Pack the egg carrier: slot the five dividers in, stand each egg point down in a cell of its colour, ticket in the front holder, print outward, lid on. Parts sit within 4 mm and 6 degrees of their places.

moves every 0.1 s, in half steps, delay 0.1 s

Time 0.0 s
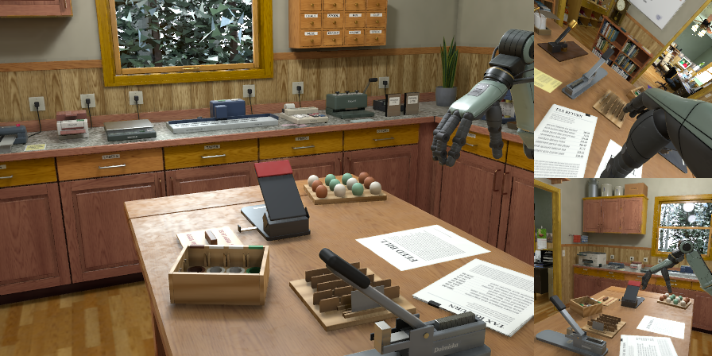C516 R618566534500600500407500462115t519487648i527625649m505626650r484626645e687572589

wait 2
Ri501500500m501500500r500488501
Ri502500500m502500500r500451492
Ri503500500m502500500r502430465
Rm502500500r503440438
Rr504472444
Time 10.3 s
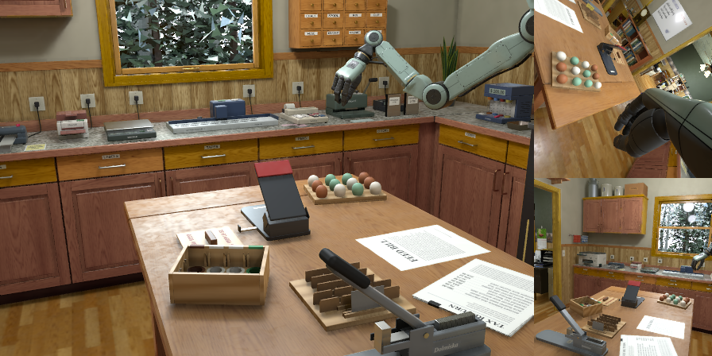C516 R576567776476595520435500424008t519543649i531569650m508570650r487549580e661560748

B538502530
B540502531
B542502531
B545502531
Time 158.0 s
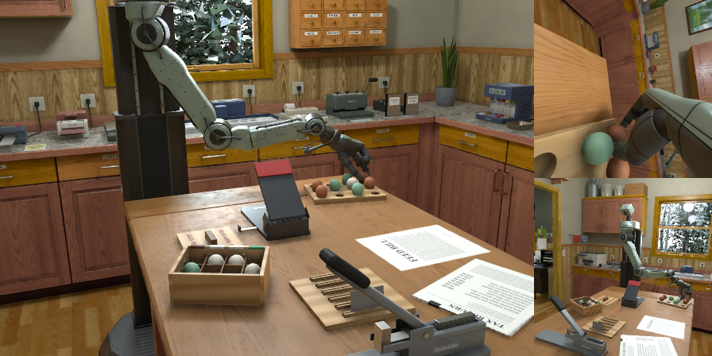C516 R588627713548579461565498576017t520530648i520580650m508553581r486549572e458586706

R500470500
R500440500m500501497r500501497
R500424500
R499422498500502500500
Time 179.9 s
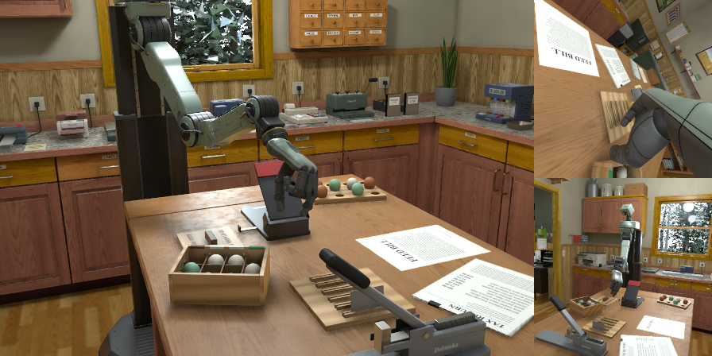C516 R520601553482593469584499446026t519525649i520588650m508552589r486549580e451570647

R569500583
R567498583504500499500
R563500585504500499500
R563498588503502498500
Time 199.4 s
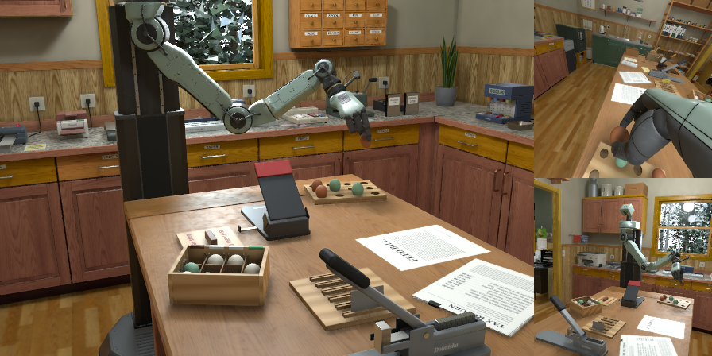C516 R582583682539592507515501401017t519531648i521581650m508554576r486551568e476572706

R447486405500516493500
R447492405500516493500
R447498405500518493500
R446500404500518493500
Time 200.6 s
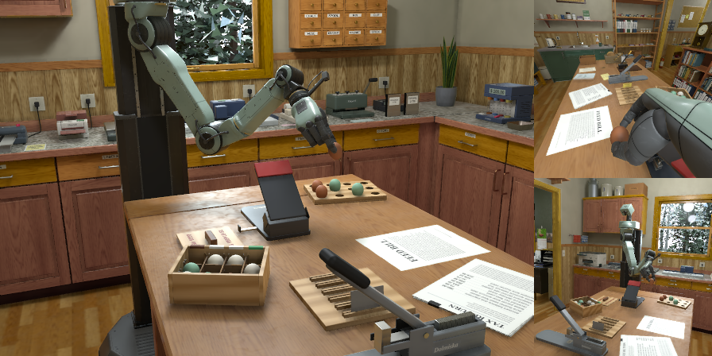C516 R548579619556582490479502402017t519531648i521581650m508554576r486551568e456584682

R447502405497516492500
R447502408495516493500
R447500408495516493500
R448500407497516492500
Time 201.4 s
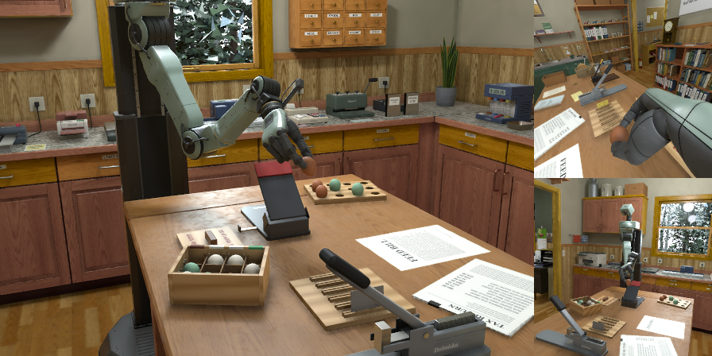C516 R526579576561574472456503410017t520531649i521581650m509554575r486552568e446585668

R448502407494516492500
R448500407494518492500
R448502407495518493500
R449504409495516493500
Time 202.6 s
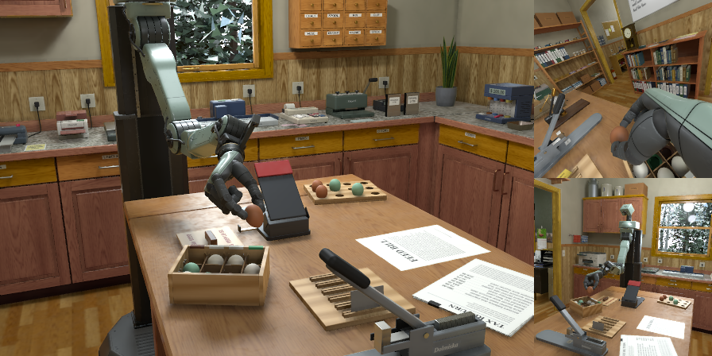C516 R493592516557560444428503431017t520531649i521581650m509554575r486552568e439575645

R495574486495512496500
R501548497496508498500
R502524503
R502508503
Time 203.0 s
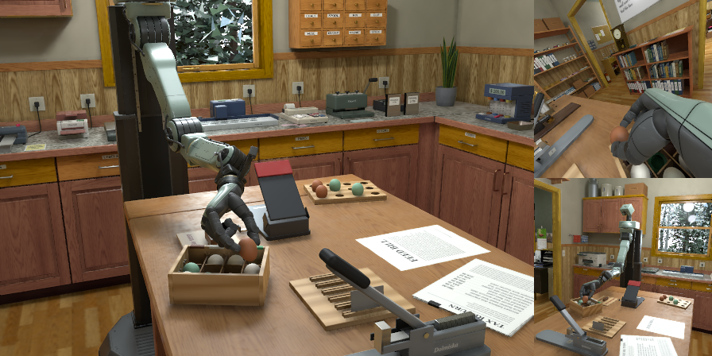C516 R491608511553556437422504437017t520531649i521581650m509554575r486552568e440573643

hold
hold
R501522497
R499542496498502501500
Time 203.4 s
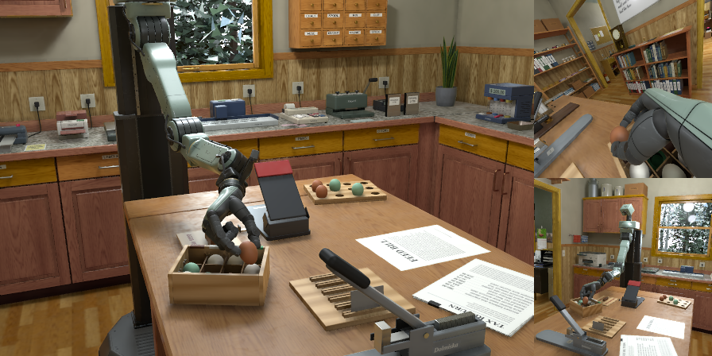C516 R491609512553556436422504438017t520531649i521581650m509554575r486552568e440573643

R498550497
R502544499500500500500
R500536500
R498524501t502514497i501486497
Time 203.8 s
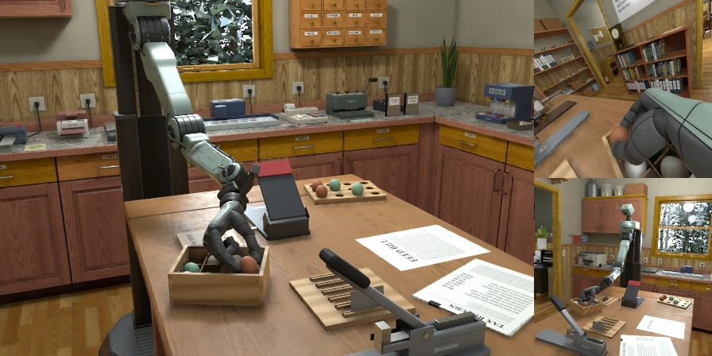C516 R491619511552556436421503438017t520531649i521581650m509554575r486552568e441570641

R501514502t500504499i500495499
Rt499499500i501500500
Rt500499500i501500500
Rt500498500i501500500
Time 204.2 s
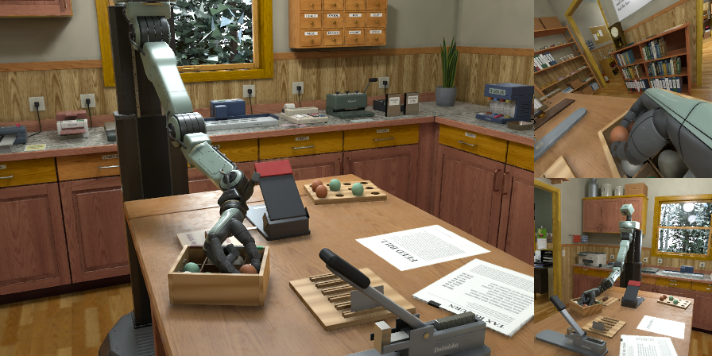C516 R491622511552556436421503438019t520531649i520583650m509554575r486552568e442569640

hold
Rt500496500i499502499
Rt500495500
hold
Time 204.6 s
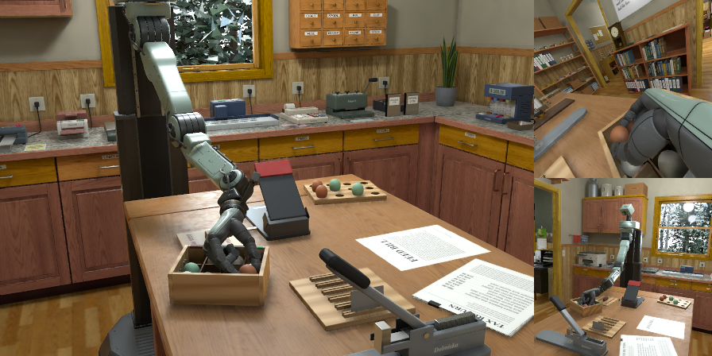C516 R491622511552556436421503438020t520530648i521584650m509554575r486552568e442569640

Rt501494501
R500498500
R500486500t501494501i500499500
R502476499
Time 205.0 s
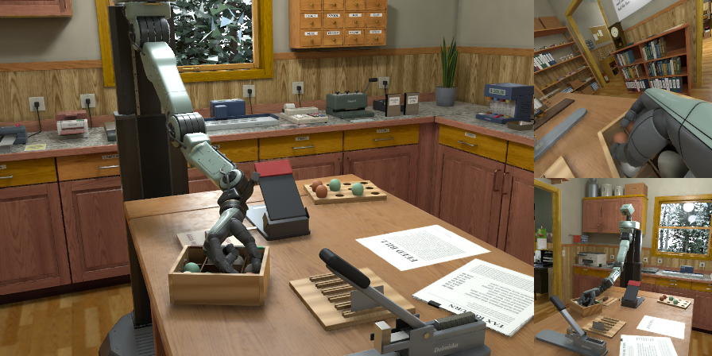C516 R491622511552556436421503438022t519528648i520585649m509554575r486552568e442569640

R502480499
hold
hold
hold
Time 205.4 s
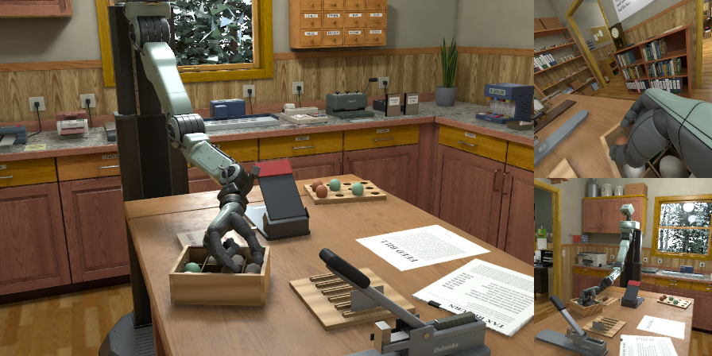C516 R491618511553556436421503438025t520525649i520585650m509554575r486552568e441570641

Rt500499500
hold
Rt500501500
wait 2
R500464500501498502500t499499500i500503500m500499506r500498505
R501428504505494504500t499499500m500499507r500499506
R505408514507490507500m500500507r500499506
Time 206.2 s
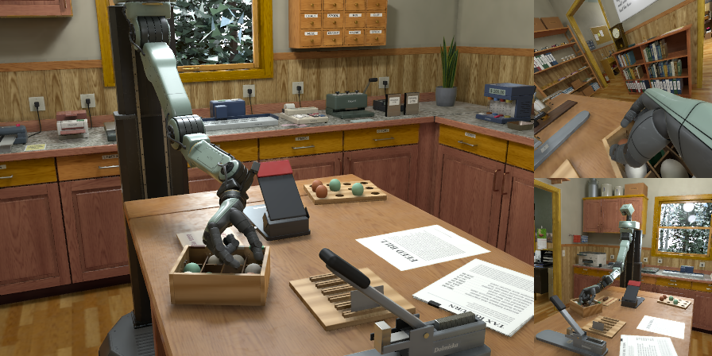C516 R491613511553557437422503437025t520525649i520586650m509553579r486550570e441571642

R511404524508488509500m499500507r500499506
R523408540508486509500m499500507r500499506
R534418557508484509500r500499505
R541434571510484510500
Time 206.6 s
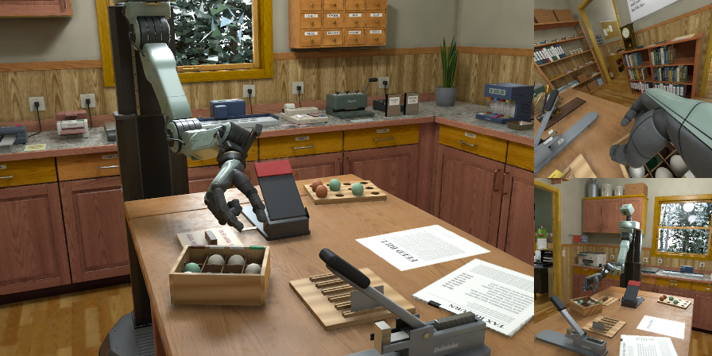C516 R494594518554564446428502431026t520525649i520588650m508553588r486549578e440574645

R548450584510484510500m500500501
R549468590510484510500
R552480593510484510500
R553490595508486512500
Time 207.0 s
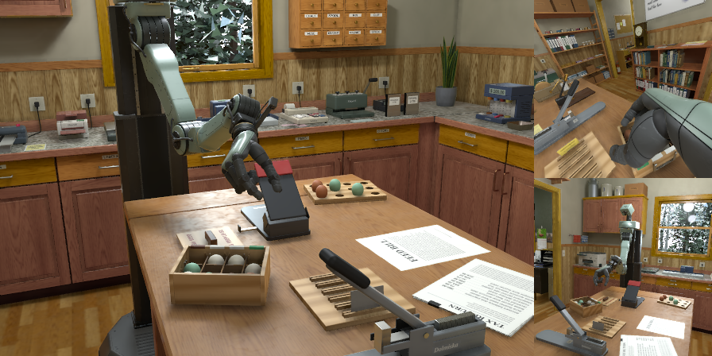C516 R506584540555573458438502422026t520525649i520588650m508552589r486549580e443578653

R553496595508486512500
R551500596508484512500
R553500595508484512500
R554500596509484513500
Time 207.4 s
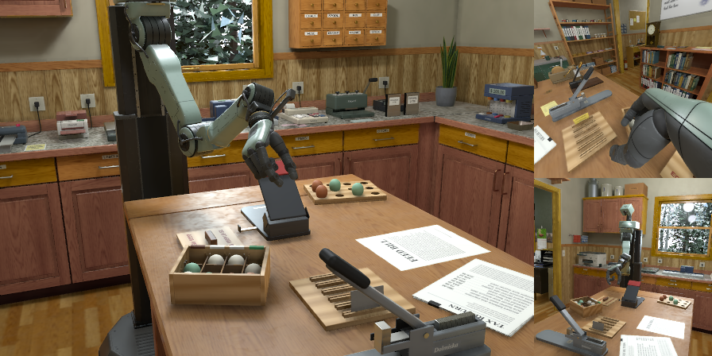C516 R515583559553578467446501416026t520525649i520588650m508552589r486549580e446581659

R554500596509486513500
R554500596506486513500
R553502595506484513500
R553500595506484513500
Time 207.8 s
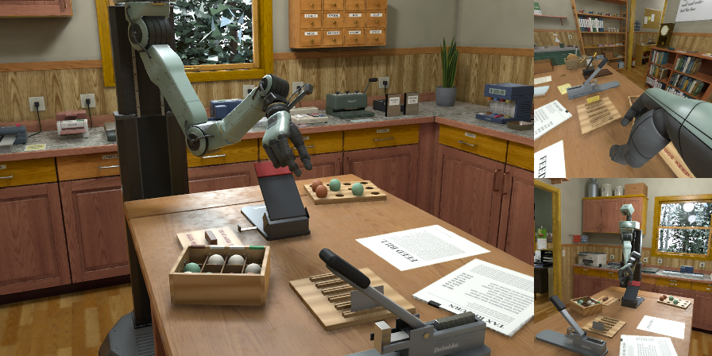C516 R527583580548584476455500411026t520525649i520588650m508552589r486549580e451582667

R554500596506486513500
R554498596506486513500
R553498595506484513500
R553500595505484514500
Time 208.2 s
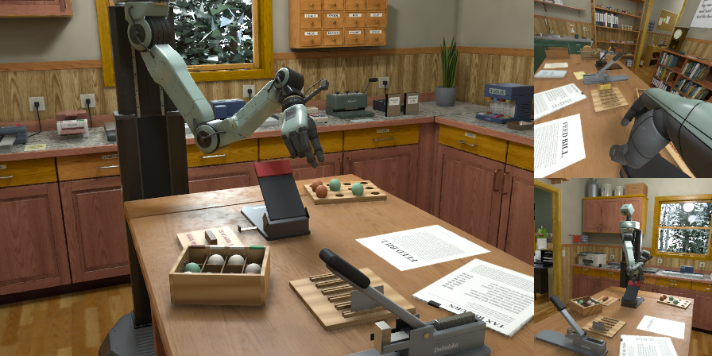C516 R538583602542590485465500406026t520525649i520588650m508552589r486549580e457581674

R553500595505484514500
R554498596505484514500
R553498595503486512500
R553500595503486512500
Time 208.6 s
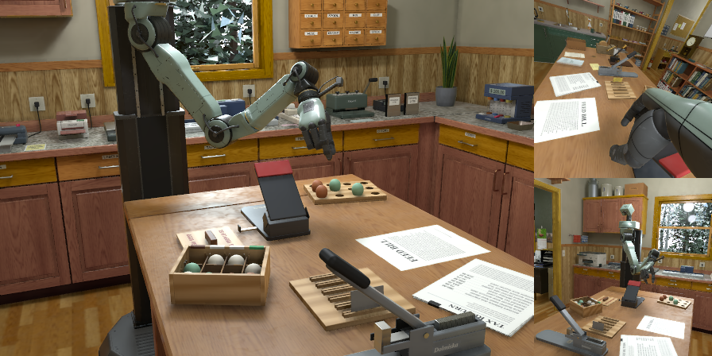C516 R549583623533594492476500403026t520525649i520588650m508552589r486549580e464578682

R551502596503484515500
R551506596502484513500
R553510595502486513500
R553516595502486513500
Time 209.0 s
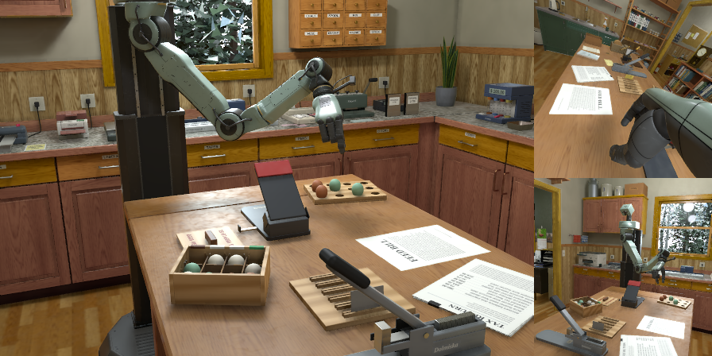C516 R560584645524597496487499401026t520525649i520588650m508552589r486549580e472574690

R552524593502484513500
R549536590502484513500
R546548585501484512500
R541562574501484512500
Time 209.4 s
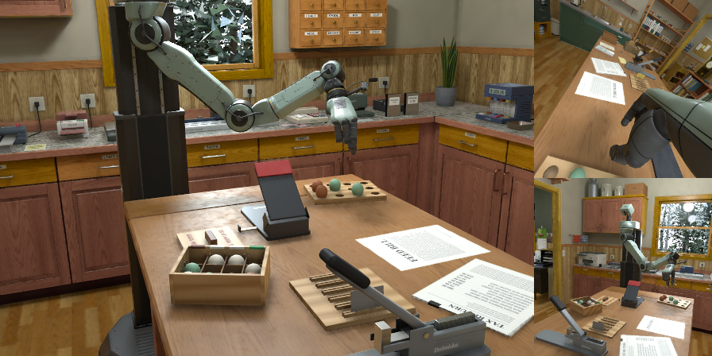C516 R571591665514599498499499400026t520525649i520588650m508552589r486549580e479568699

R534578564499486513500
R527588547499486513500
R518592529500486510500
R509574513500490507500
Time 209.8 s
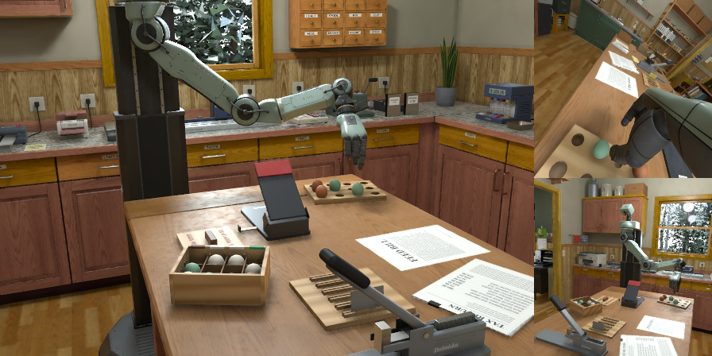C516 R578609678503600498510498401026t520525649i520588650m508552589r486549580e483564706

R502552503501494504500
R500526500500496500500
hold
hold
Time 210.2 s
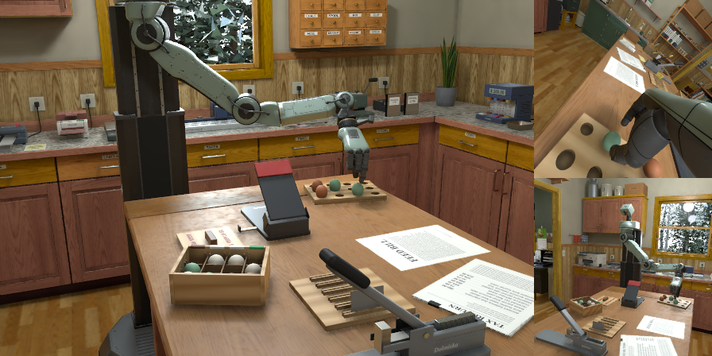C516 R578618679500600498514498401026t520525649i520588650m508552589r486549580e484564707

R499500498500500500500
hold
R499514498
R499530498
R500536500501500502500
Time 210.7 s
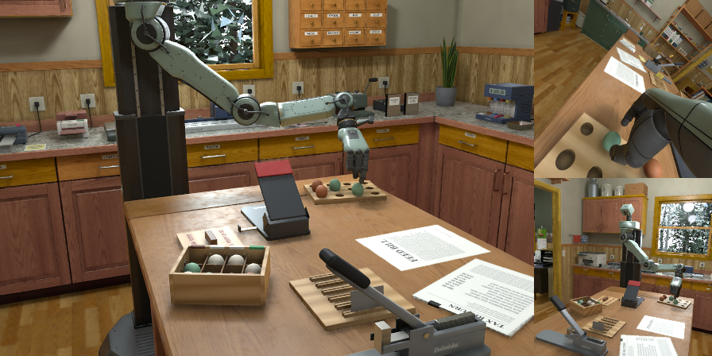C516 R578619679500600498514498401026t520525649i520588650m508552589r486549580e483564707

R500534500
R500522500
hold
hold
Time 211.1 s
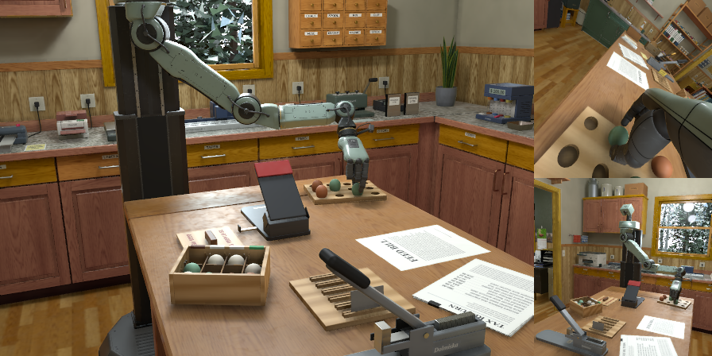C516 R578626679499600499514499401026t520525649i520588650m508552589r486549580e484563707

Rt500501500i500501500
Rt500505500i500497500
hold
Rt500505500
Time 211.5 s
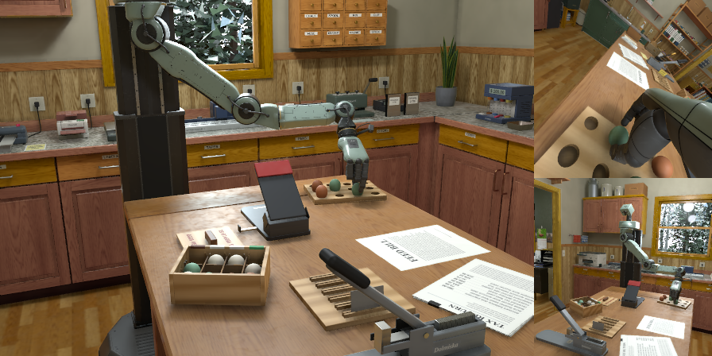C516 R578626679500600499514499401024t520527649i520587650m508552589r486549580e484563707

Rt500504500i500497500
Rt500499500i500497500
Ri500497500
Ri500496500
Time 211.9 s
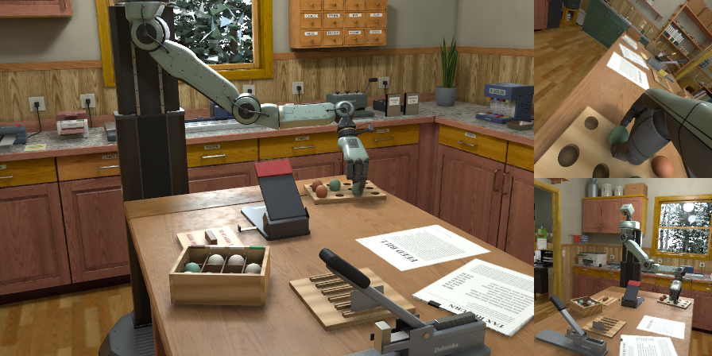C516 R578626679500600499514499401020t520529649i520584650m508552589r486549580e484563707

hold
Rt500502500i500499500
Rt500510498i500493498m500500498r500500498
Rt501517496i502486496m500500496r500500496
Rt501519495i502483495
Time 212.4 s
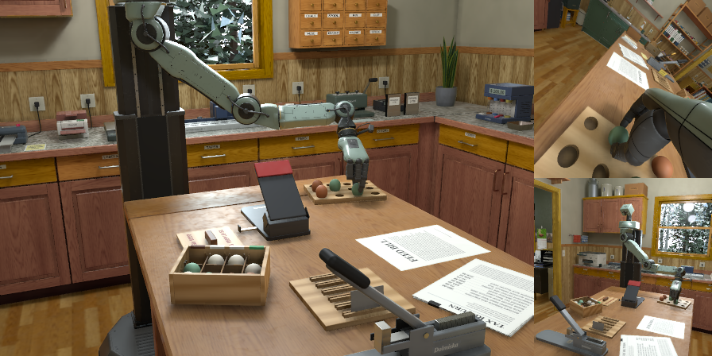C516 R578626679500600499514499401019t520529649i520582650m508552589r486549579e484563706

Rm500500496r500500497
Rt502518496i502483496m500500496r500500497
Rm500500496r500500497
Rm500500496r500501497
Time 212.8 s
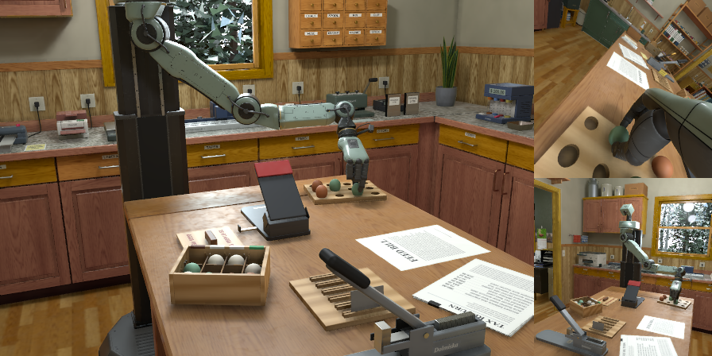C516 R578626679500600499514499401017t519531648i520581649m508553583r486549575e484563707

Rm500500496r500501497
hold
R500488500m500501497r500501497
R500460500
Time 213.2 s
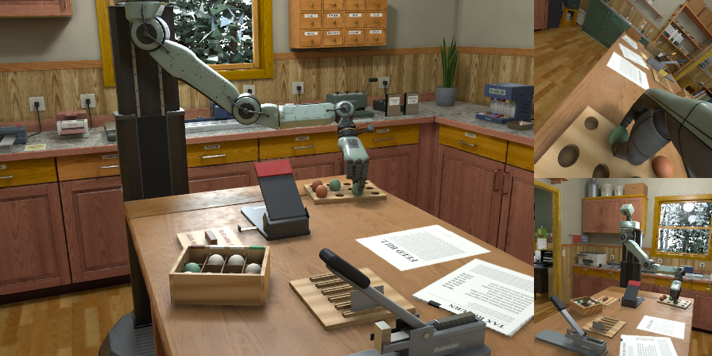C516 R578626679500600499514499401016t519531648i520581650m508553578r486550571e484563707

R500436500
R497426499m500501499r500501498
R496422491
R490418471500498500500
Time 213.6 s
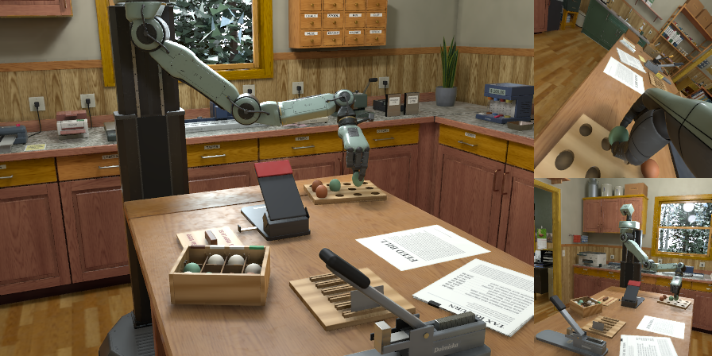C516 R578612679500600499515499401017t519531648i520581650m508554576r486551568e484564706

R483422446500496500500
R473442422500494500500
R467460406
R464476401501496502500
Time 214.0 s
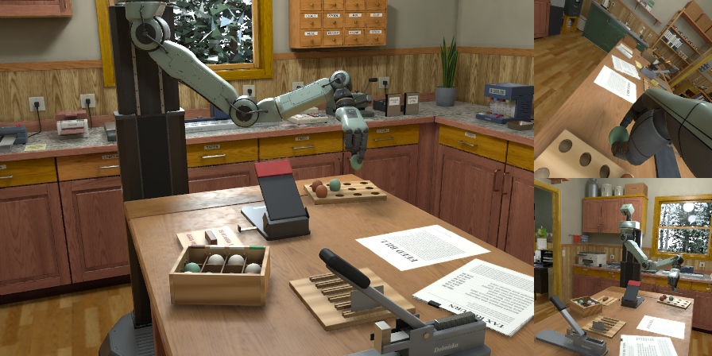C516 R574598668501600498517498402017t519531648i520581650m508554576r486551567e482566701

R463486400498496501500
R462492398498496501500
R460496399500494500500
R460498399
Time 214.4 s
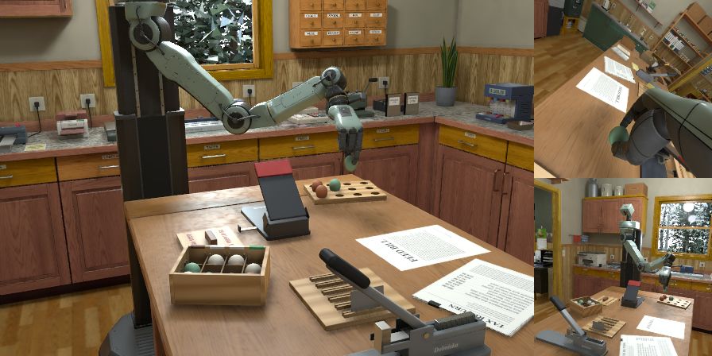C516 R566595646500600499521499402017t519531648i520581650m508554576r486551567e477569690

R458500400498496501500
R455500400498496501500
R454500401499496498500
R452498402499496498500
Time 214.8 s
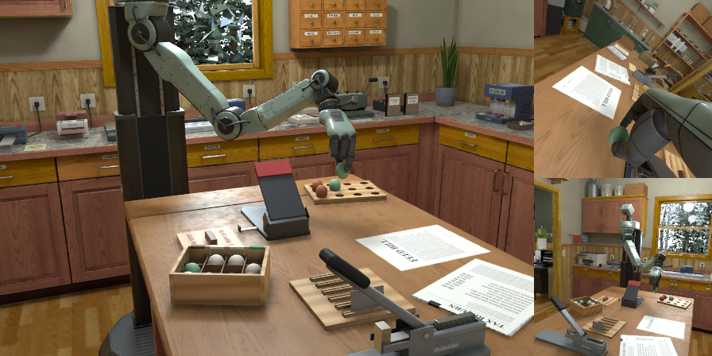C516 R557594624500600499524499403017t519531648i520581650m508554576r486551567e472572680

R451498403500496500500
R449500404500494500500
R447500405
R444500408497496499500
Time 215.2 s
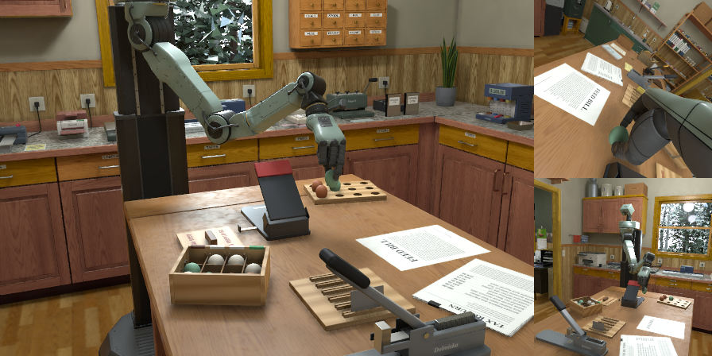C516 R545594600500600499529499404017t519531648i520581650m508554576r486551567e464573667

R442498409497496499500
R441500410500496500500
R438500409500496500500
R436500410499494498500
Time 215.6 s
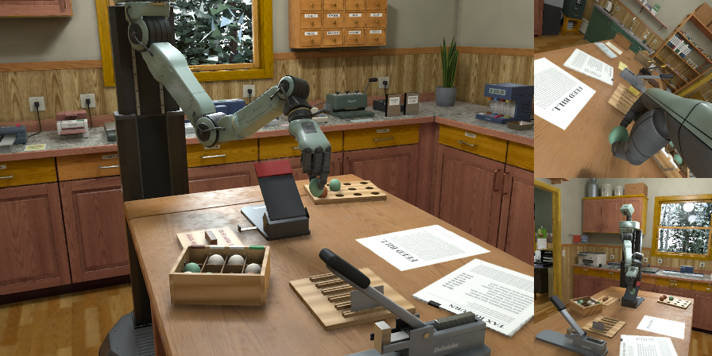C516 R534594582500600499531499405017t519531648i520581650m508554576r486551567e459573659

R436498413
R434498414500496500500
R432498415498496501500
R431500417498496501500
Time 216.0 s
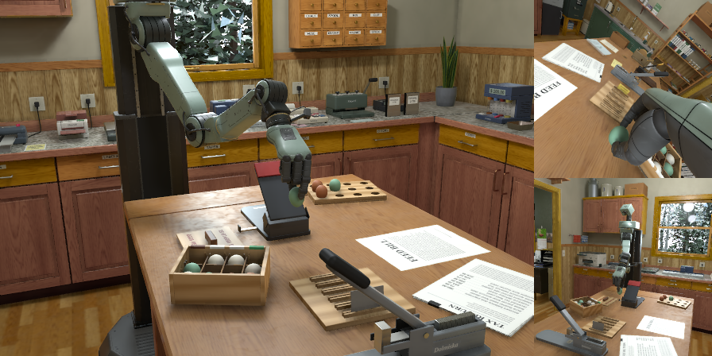C516 R520594562500600499535499406017t519531648i520581650m508554576r486551567e453571649

R431500417499496498500
R429502418499496498500
R427506419500496500500
R427508419498494501500
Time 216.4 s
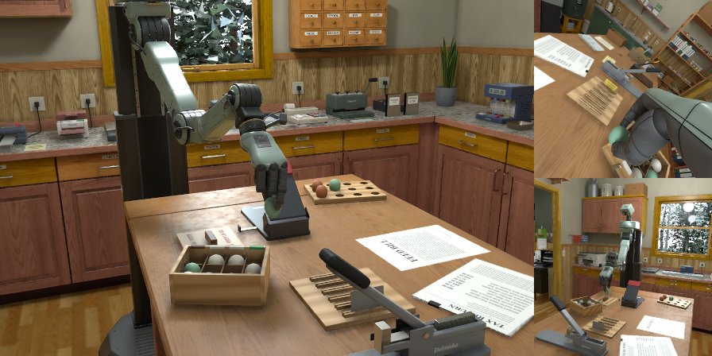C516 R504595544500600499538499407017t519531648i520581650m508554576r486551567e445567639

R428516423497494499500
R430528427499496498500
R439538435499496498500
R459546458
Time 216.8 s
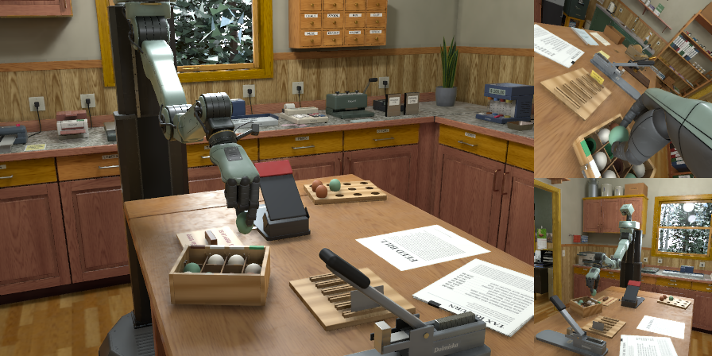C516 R489599526500600499542499409017t519531648i520581650m508554576r486551567e438560629

R481542479
R497524495498500501500
R501504502
hold
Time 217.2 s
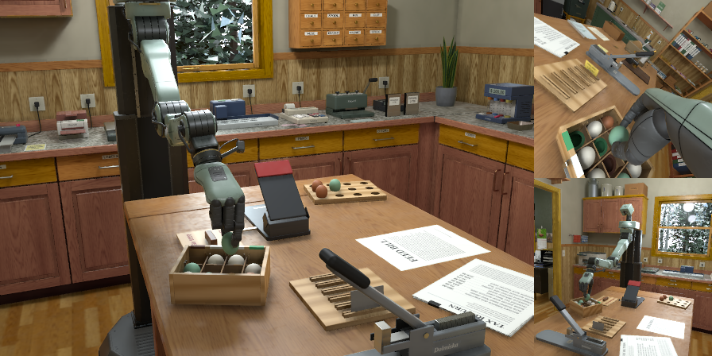C516 R483606520501600499543499410017t519531648i520581650m508554576r486551567e434558626

hold
R503526501500498500500
R504552502
R502560503t503518495
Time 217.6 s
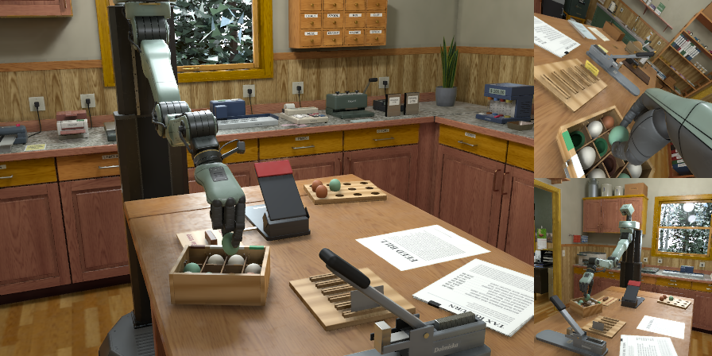C516 R483608520501600498544498410017t519531648i520581650m508554576r486551567e435558626

R501554502
R500542500
R500530500t502513497i502487497
R500514500t501504499i501495499
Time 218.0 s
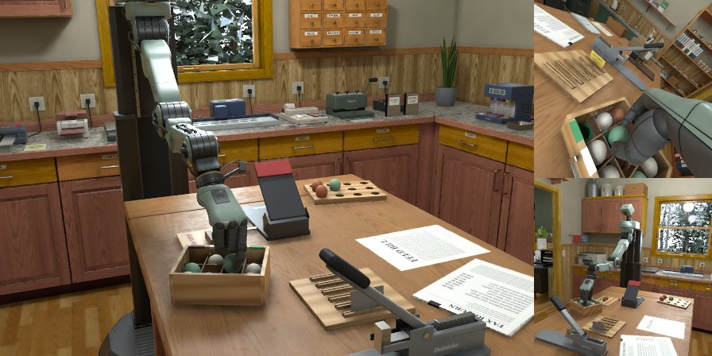C516 R483620521500600499544499410017t520532648i520581650m508554576r486551567e435559627

Rt500499500i500501500
hold
Rt499500500i500501500
R500500500t500499500
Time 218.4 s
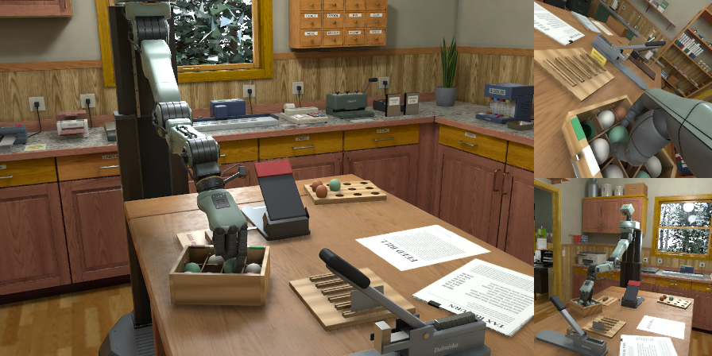C516 R483622521500600499544498410020t520530649i520583650m508554576r486551567e435559627

Rt500498500i500501500
hold
Rt500498500m500499503r500499503
Rm500499507r500498507
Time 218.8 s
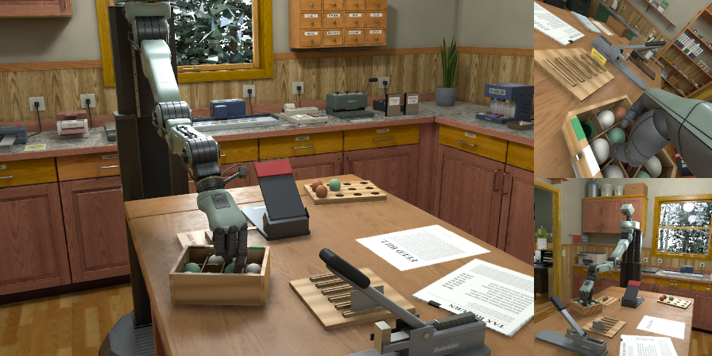C516 R483622521501600498544498410022t520528649i520584650m508554576r486551567e435559627

Rr500497508
Ri500501500m500500507r500498508
Rm500500503r500499505
R500494500t500498500i499502500m500500503r500500503
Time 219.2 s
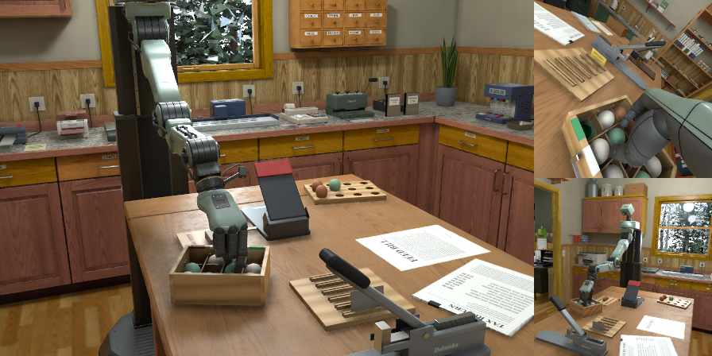C516 R483622521501600498544498410023t519527649i520585650m508553583r486548576e435559627

R500468500m500500503r500500502
R502438503500498500500
R512418514501496497500m500500503
R525410526502494496500
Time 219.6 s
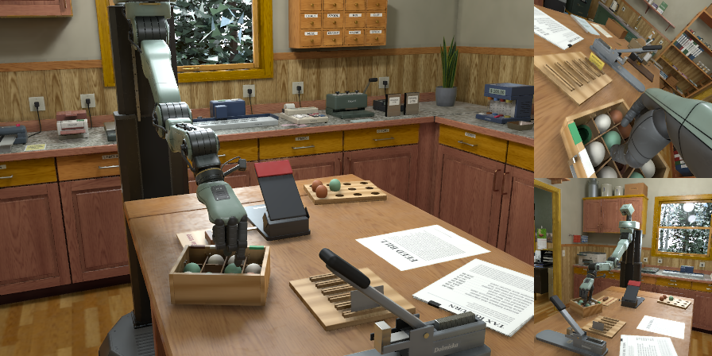C516 R484615521501600498544498410025t519526649i519587650m508553587r486548579e434559627

R545420544504494495500
R562438559505494497500m500500501
R573458571503494498500
R576470576503494498500
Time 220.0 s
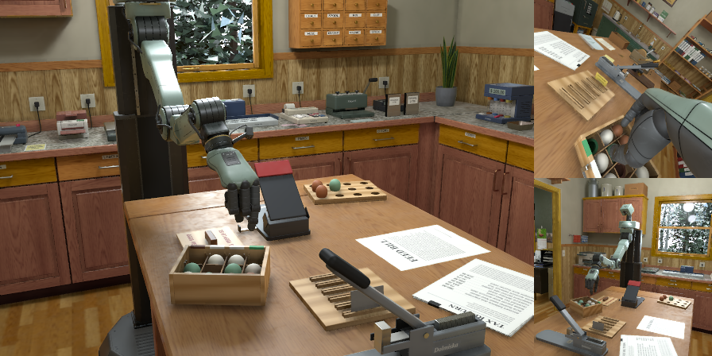C516 R493598530504600500548498412025t519525649i519587650m508553589r486548580e437562631

R576484579505494497500
R574490580505494497500
R572496584504494495500
R570498585504494495500
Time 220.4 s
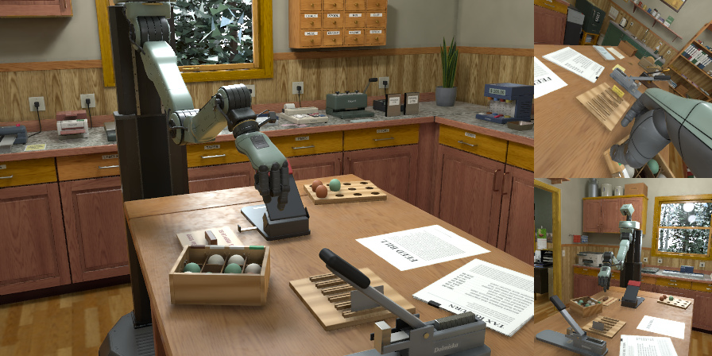C516 R509594547506600502551498414025t519525649i519587650m508553589r486548580e444567639

R568500585505494497500
R564500587505494497500
R562500591504494495500
R557500594504494495500
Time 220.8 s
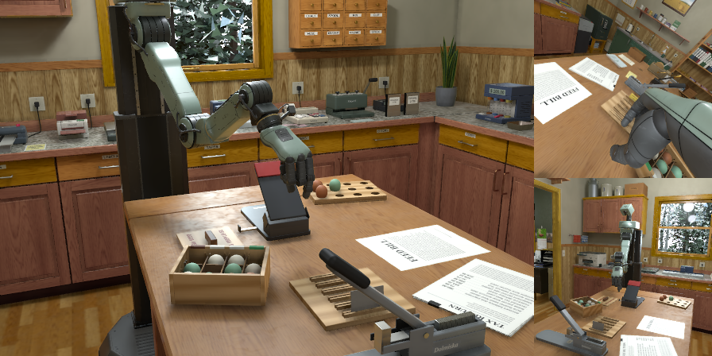C516 R524593566509599504555499416025t519525649i519587650m508553589r486548580e449572648

R553500595503492498500
R548500595503492498500
R543502599505494497500
R538500602505494497500
